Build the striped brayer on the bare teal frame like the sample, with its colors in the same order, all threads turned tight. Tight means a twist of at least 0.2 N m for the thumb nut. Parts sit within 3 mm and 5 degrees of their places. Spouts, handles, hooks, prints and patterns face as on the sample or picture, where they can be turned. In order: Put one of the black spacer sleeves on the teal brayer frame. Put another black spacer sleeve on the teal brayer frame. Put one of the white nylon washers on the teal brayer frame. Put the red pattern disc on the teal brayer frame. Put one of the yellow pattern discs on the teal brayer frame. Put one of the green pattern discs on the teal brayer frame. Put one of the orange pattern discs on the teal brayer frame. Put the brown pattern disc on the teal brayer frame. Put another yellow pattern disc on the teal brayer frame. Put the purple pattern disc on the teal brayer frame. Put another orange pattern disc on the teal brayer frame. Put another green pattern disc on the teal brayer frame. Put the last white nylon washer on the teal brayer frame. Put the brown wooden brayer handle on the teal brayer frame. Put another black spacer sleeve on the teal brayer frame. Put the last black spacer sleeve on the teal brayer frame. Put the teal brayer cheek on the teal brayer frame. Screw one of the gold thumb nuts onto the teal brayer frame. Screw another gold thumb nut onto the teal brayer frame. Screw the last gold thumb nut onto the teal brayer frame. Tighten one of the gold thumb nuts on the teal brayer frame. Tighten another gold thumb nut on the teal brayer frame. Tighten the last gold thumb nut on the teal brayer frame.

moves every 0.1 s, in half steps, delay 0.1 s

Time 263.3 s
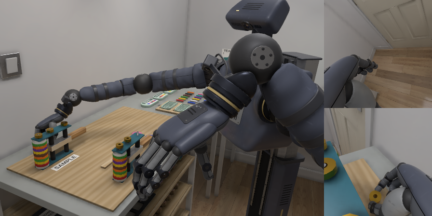C521 R392639488511586451403500477009t515530624i515565625m507544564r490541557l478541552e483589549 L509572343500600500596500529096t515512623i521394624m504394625r487393622l472396602e592574335

R503404501
R508398499500498500500r499502499l500501499
R516406498499496498500
R528418496499494498500
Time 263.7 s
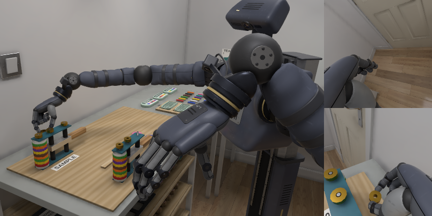C521 R392622488511587451403500477010t515530624i515565625m507545563r490542556l478541551e483580553 L509572343500600500596500529096t515512623i521394624m504394625r487393622l472396602e592574335

R541432496500490500500
R556448495500486500500e514478540
R570462494500484500500e518482547
R584476492500480500500e524490551
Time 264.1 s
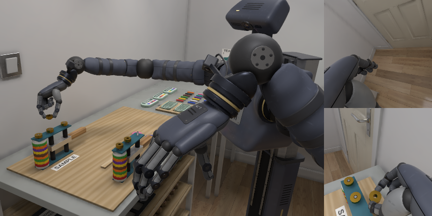C521 R401605487515587452404500470010t515530624i515565625m507545563r490543555l478542551e485574560 L509572343500600500596500529096t515512623i521394624m504394625r487393622l472396602e592574335

R596488490500478500500
R604496489499476498500
R606500488499474498500
R608502487499474498500
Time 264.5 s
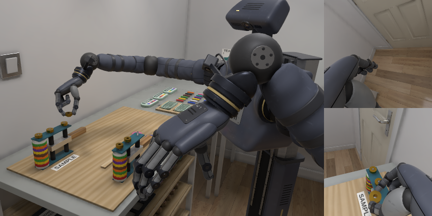C521 R421602485522587455410500457010t515530624i515565625m507545563r490543555l478542551e491573571 L509572343500600500596500529096t515512623i521394624m504394625r487393622l472396602e592574335

R610504487499474498500
R608500487500474500500e527494535
R608500487500474500500
R608500487499476498500t500511496i502489497
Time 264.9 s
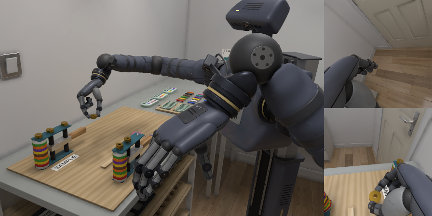C521 R444602482529587460419500441010t515530624i515565625m507545563r490543555l478542551e497573579 L509572343500600500596500529096t515512623i521394624m504394625r487393622l472396602e592574335

R607502486499476498500
R604502487499476498500
R597502487499476498500
R583502490500480500500
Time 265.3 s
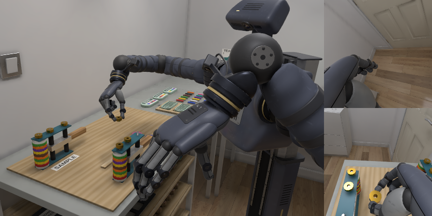C521 R467602479536587466431500428010t515531624i515565625m507545563r490543555l478542551e502573584 L509572343500600500596500529096t515512623i521394624m504394625r487393622l472396602e592574335

R563506493500484500500
R540514494499490498500
R518520498
R506518500500498500500
